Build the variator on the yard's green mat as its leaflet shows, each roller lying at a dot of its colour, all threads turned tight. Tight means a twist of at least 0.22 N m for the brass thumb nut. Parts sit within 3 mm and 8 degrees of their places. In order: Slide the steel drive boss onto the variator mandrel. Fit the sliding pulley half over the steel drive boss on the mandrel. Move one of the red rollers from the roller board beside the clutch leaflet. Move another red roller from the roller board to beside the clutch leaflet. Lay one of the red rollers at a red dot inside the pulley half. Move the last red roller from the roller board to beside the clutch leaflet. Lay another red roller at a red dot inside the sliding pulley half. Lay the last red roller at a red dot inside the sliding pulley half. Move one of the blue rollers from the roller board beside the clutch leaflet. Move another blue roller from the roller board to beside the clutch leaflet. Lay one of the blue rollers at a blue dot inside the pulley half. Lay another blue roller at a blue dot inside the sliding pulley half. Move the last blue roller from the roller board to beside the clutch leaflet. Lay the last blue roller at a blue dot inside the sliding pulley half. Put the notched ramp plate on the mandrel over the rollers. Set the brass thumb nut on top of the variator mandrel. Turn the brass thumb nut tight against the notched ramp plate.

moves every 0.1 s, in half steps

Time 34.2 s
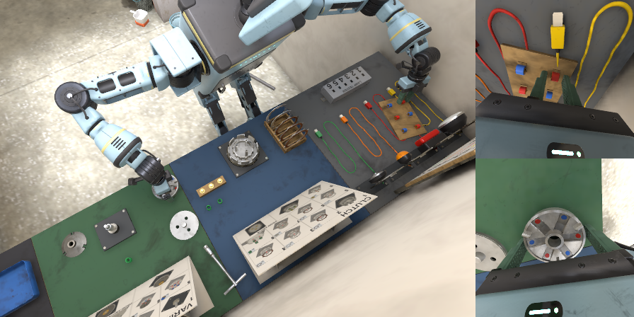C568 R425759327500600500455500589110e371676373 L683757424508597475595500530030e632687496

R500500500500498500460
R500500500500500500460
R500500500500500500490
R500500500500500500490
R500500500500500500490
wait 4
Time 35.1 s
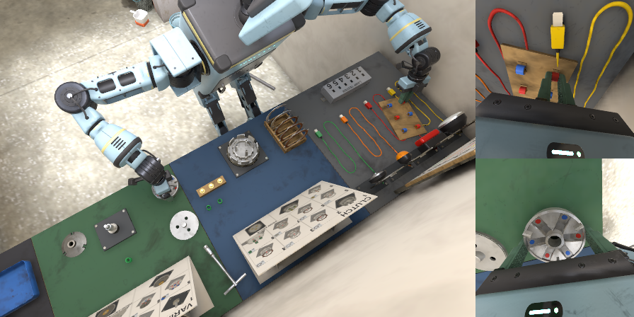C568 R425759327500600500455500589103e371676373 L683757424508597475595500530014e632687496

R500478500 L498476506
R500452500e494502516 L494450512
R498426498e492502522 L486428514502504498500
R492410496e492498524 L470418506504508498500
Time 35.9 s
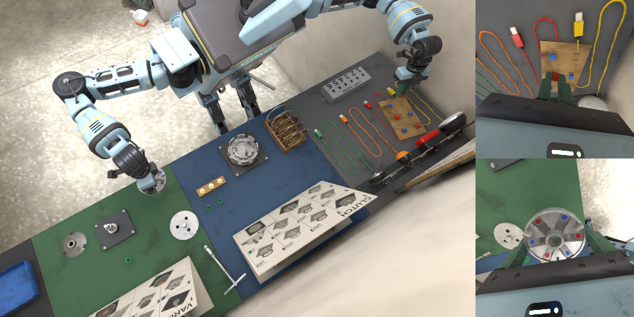C568 R419730323501600500456500590103e368675381 L667737418507597479599496513014e632682500

R434444466500518500500 L416502440506528496500
R422466460500526500500 L416502440506528496500
R414486458500530502500 L416502438506528498500
R412500456500532502500e500500498 L416502438506530498500e508496440
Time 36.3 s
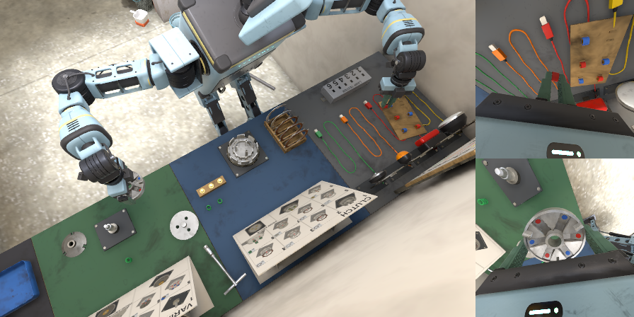C568 R402721315501600500473500596103e368675383 L648737404506598482599492491014e634682490

R414516456500528502500e502504492 L416502438506530498500
R418528458498522502500e504502486 L418502440506528496500
R426540462498514502500e504504486 L416502440506528498500
R436544468498506500500 L416502440506528498500
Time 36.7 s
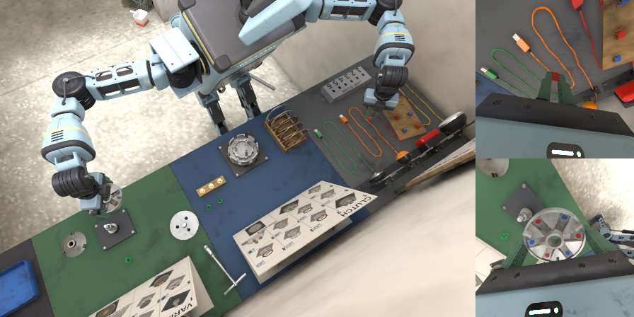C568 R384727305500600500490500599103e369676380 L630738391504599486595491468014e634682474

R454538476 L416502438506530498500
R472528484500502502500 L418502438506530498500
R488514492 L418502440506530498500
L418502440506528500500
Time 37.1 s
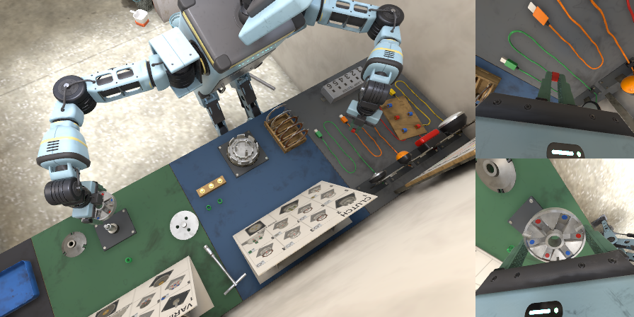C568 R377734301500600500492500600103e369676378 L611738376503599490584492447014e631682455

R500498502 L416502440506528500500e468494412
L416500440504530500500
L418500440504530500500
L418500438506528500500
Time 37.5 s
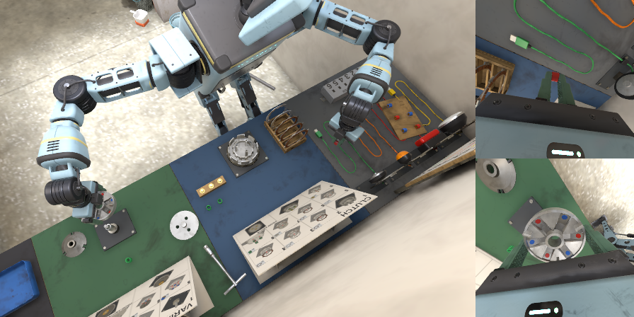C568 R377734301500600500492500600103e369676378 L593738363501600494570495429014e623682436

L418502438506528500500
L416502438504528500500
L418506440504528500500
L420514442504526500500
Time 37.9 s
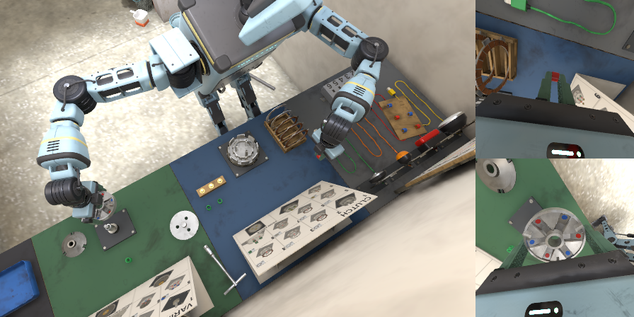C568 R377734301500600500492500600103e369676378 L577739350501600498556498417014e608682418

L426530448502518500500
L434540454500510500500
L452540466
L470530480498502500500
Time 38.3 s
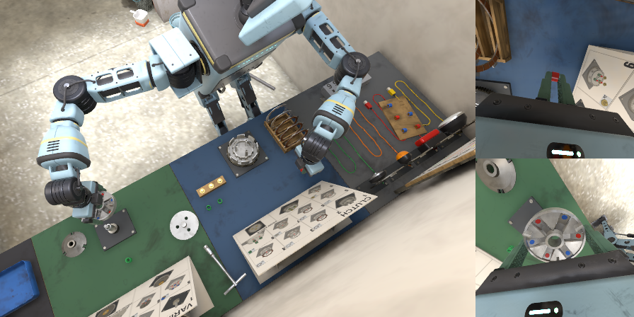C568 R377734301500600500492500600103e369676378 L560747338500600500545500411014e594687407

L488516492
L498504498
hold
hold
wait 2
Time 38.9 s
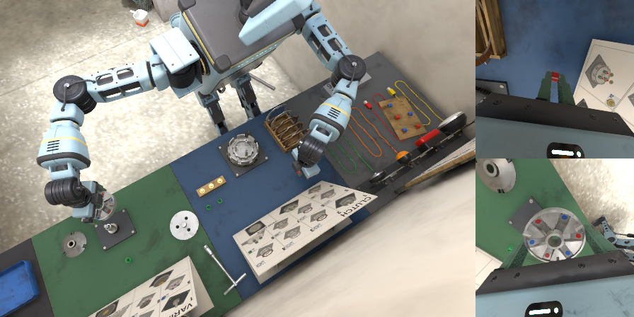C568 R377734301500600500492500600103e369676378 L559749337500600499545499411014e592688406

hold
R504500482 L500516500
R508502462500498500500 L502532500502500502500
R512504446 L502538500
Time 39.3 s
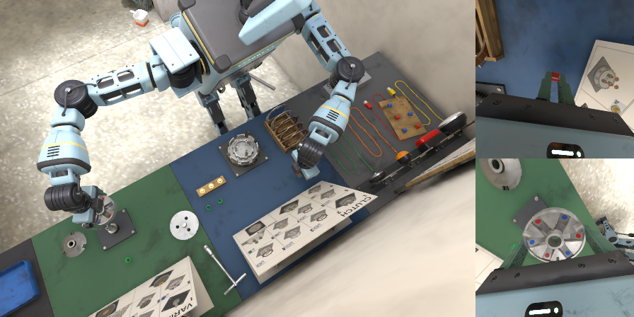C568 R378734297500600500491500600103e371676374 L559752337500600500545500411014e592690406

R512504440498498500500 L500534500
R510512448 L500526500
R506522462 L500518500
R504528480
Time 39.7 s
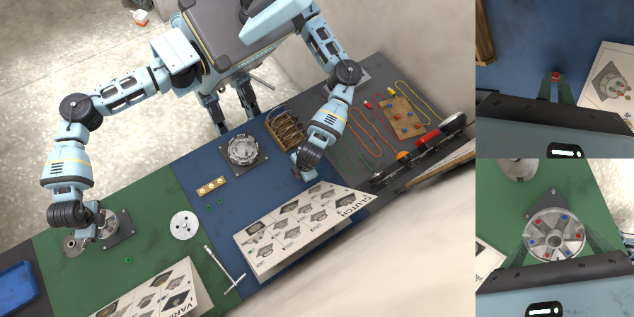C568 R380738285500600500490500600103e376678363 L559759337500600500545501411014e591693406

R502528494
R500522500
R500520502
R500526500
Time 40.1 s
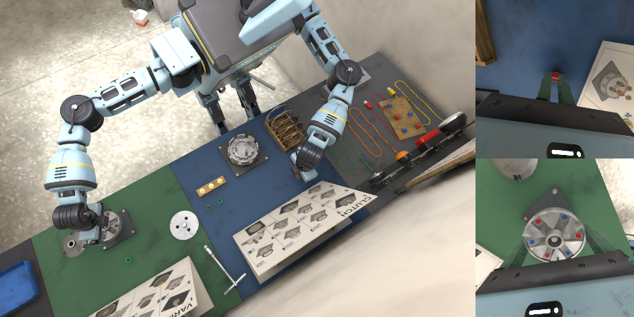C568 R380744285501600499490501600103e377678362 L559759337500600500545500411014e591693406

R500532500
R500534500
R500534500500500500510 L500500500500500500516
R498520502
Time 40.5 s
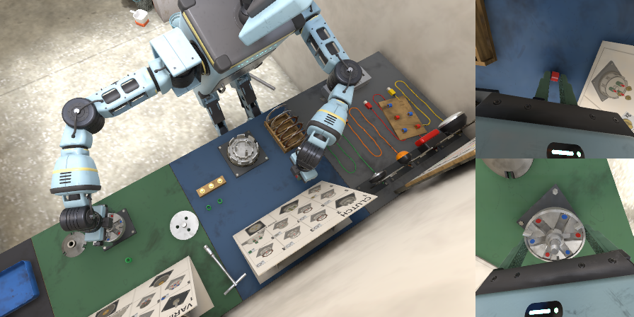C568 R380752285501600500490500600110e378679360 L559759337500600500545500411026e591693406

R500504502
hold
hold
hold
R500476500 L500476500
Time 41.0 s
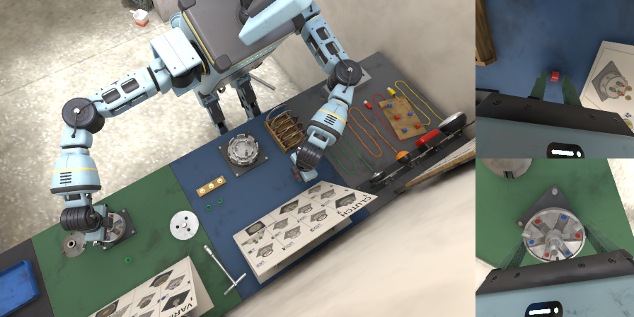C568 R380752285501600500490500600110e378679360 L559759337500600500545500411030e591693406

R500448500 L502448502
R506424500 L512424508498496498500
R514410502e494498508 L526418518498490498500
R534412510e494502508 L550438534494480500500
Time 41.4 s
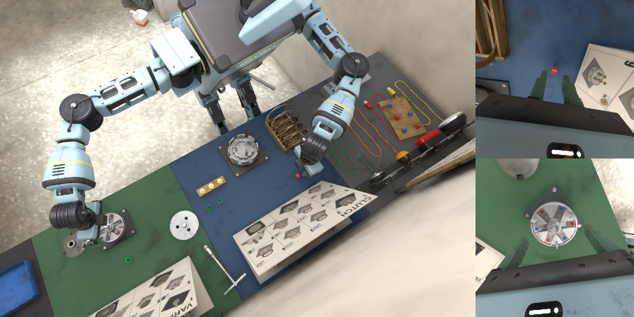C568 R382736286500600499490501600110e377678362 L561744339500600499548499412030e596685408

R558422516500498500495 L574468548492472500500
R580444522500496500500 L586486556490468500500
R592468526502496500493 L588496558490466500500e578490576
R598488528502494500500 L588500558490466500500
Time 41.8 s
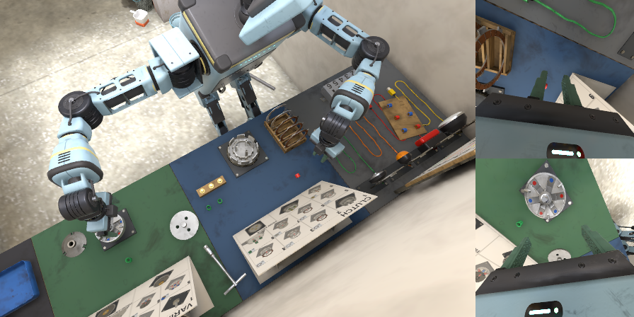C568 R398723290500600499488501599099e376678364 L579739351502600492567492426030e614682423

R602498526500494500494 L588500558490466500500
R602500528500494500500 L588500560490466502500
R602500528502492498494 L586498558488466502500
R602500528502492498500 L588500558488466502500
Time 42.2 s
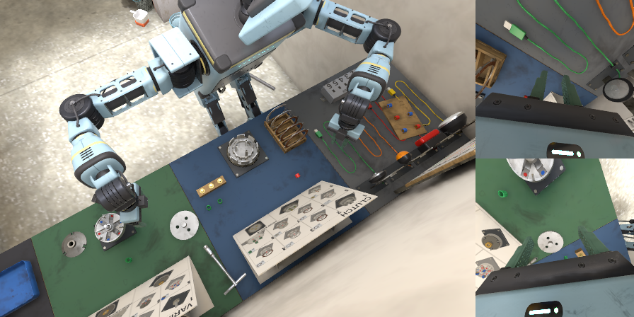C568 R420723297500600499483501599087e378678360 L598739364505599484584487447030e627682443

R602500528500494500495 L588500558490468504500
R600500528500494500500 L586500558490468504500
R602502528500492500494 L588498558488466504500e522500594
R602500528500492498500 L588498558488468506500e516496594
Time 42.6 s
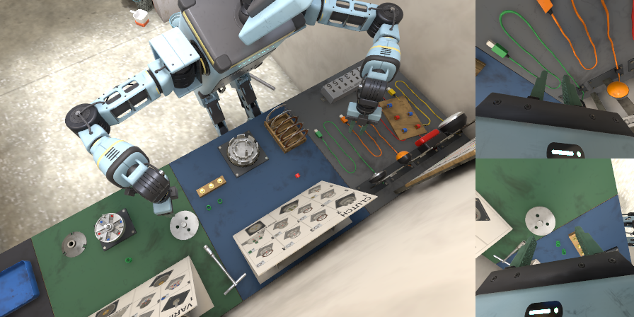C568 R443723303499600499478501597076e384679352 L618739378507597477595486472030e633683464

R602498528500494498494 L588498558488468506500e510498592
R600500528502494500500e552504448 L586500558488468506500e504502588
R602500528502492500494 L588500558486468506500e498502584
R602500528500492500500 L588500556486468508500e494500580
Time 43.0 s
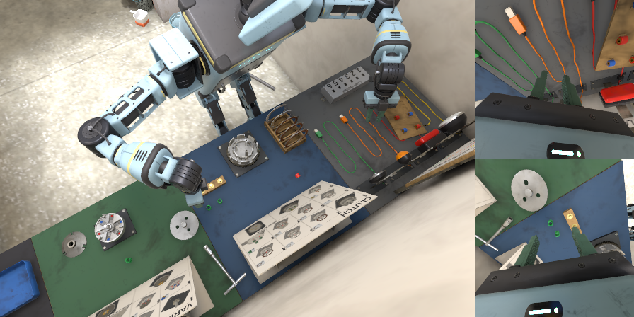C568 R465723310500600500472500596064e396680341 L637738391509595469599489497030e634683484

R602502530500494500495 L588500558486468508500
R600500530500494500500 L588502556488470508500
R602500528500492498494 L588506554488472508500
R602500528500492498500 L586522544490478508500
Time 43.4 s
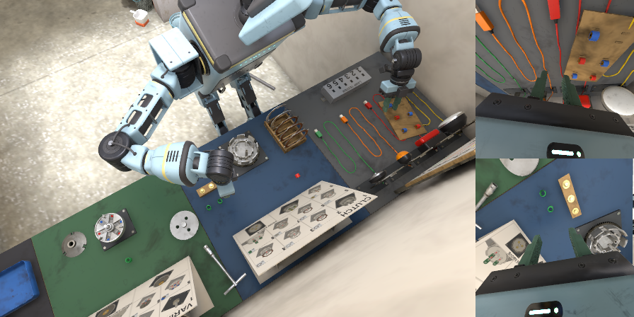C568 R487723316500600500467500594053e413681330 L657739404512592462598497522030e632684498

R602500530500494500494 L580538532494484506500
R602500530500494500500 L562540516496490502500
R602502528500492500494e596496478 L540532504
R600500528500492500500e598492484 L518518500
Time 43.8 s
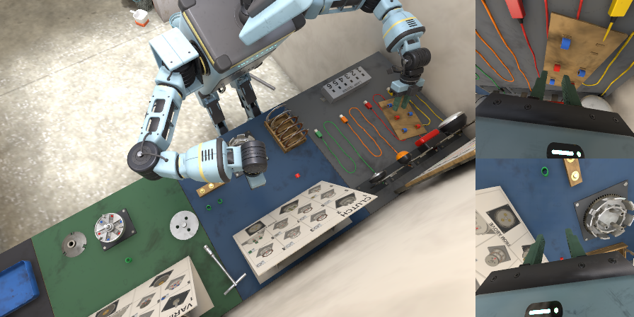C568 R507723322500600500463500593042e435681323 L670746408512591460596500530030e632686499

R602500530500494498495 Le500498500
R600500530500494498500
R600500528498494500495
R598516528500494500500
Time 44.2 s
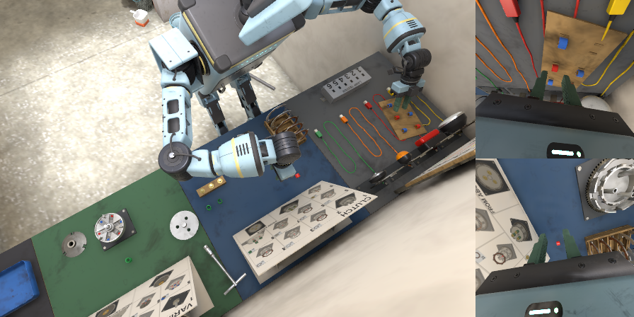C568 R532723329499600500458500591031e457681323 L671747408513591460596500530030e632686499

R594528528500494498500
R582550524
R570570520498498500500
R556578516
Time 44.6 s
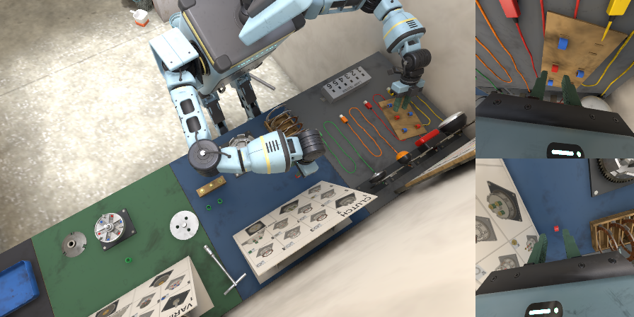C568 R551734335499600500455500589031e476685327 L671747408513591460596500530030e632686499

R544574512500498498500
R530558508
R518538504
R508518502
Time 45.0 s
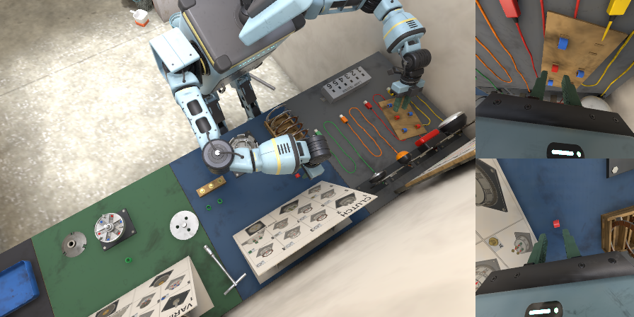C568 R559746337500600500455500589031e482692330 L671747408513591460596500530030e632686499

hold
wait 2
R500500500
hold
hold
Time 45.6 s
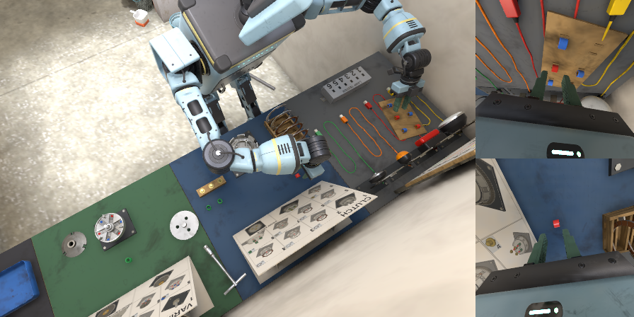C568 R559747337500600500455500589031e483692331 L671747408513591460596500530030e632686499

R496516502500502500500 L502514494
R492532504500504500500 L504528488
R492542502 L504534484
R494540502500502500500 L506530486
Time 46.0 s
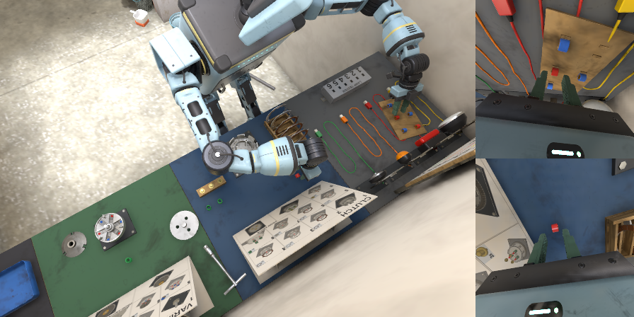C568 R558753338500600500456500590031e481695331 L672752406513591460596500530030e632687496

R496532502 L504524488
R498524502 L502518492
R500512500 L500510496
hold
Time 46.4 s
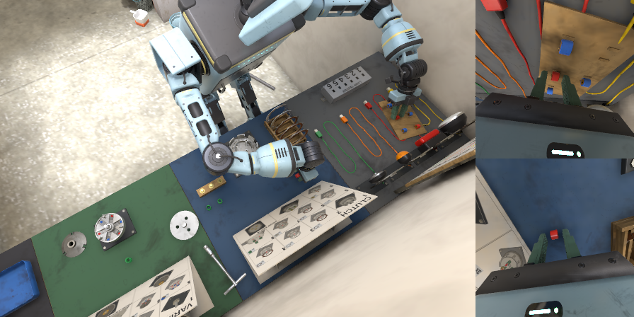C568 R557758338500600500457500590031e481698331 L672756404513591460596500530030e633689493

hold
R500500500500500500469 L500500500500500502470
hold
hold
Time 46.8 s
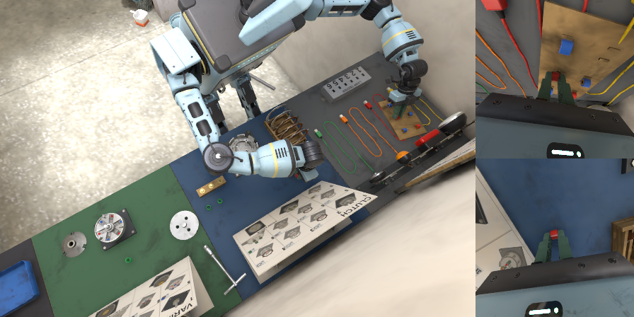C568 R557758338500600500457500590014e481698331 L672756404512591460596500530014e633689493

L500500500
hold
hold
R500476500 L498476510
R502446500 L494452520500500498500
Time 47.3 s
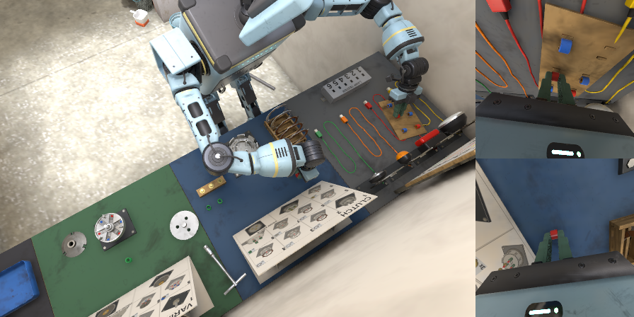C568 R557756338500600500457500590014e481697331 L672755405512591460596500530014e633688494

R500418500 L480428524500504498500
R496406500 L462420518504510496500
R486398494 L440440492510518494500
R470400490 L420466466514528492500
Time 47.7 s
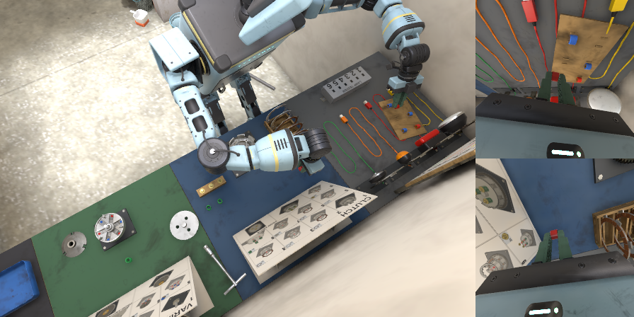C568 R555733337500600499457501590014e480687329 L661739406512592463598495519014e632684500

R450414482 L410486448514532492500e510494458
R432430478 L410496442514532492500e512492440
R414456474 L410500440514532492500
R402482470502498500500 L412502442512532492500
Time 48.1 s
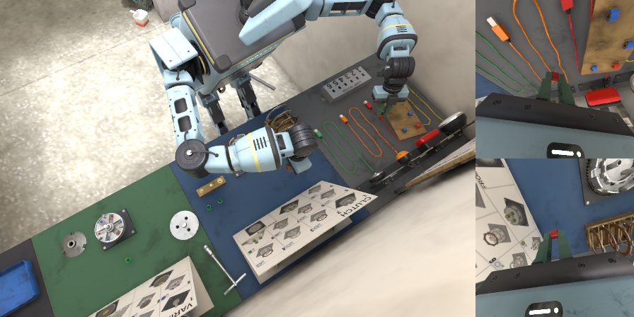C568 R539720332501600499456501590014e466680324 L642738394509595470599488494014e634683488

R396496468 L412502440512534494500
R396500468500498502500e398498492 L410500440512534494500
R398500468500498502500e400496500 L412500442512532494500e496492412
R398498470e396500508 L412502444512532496500
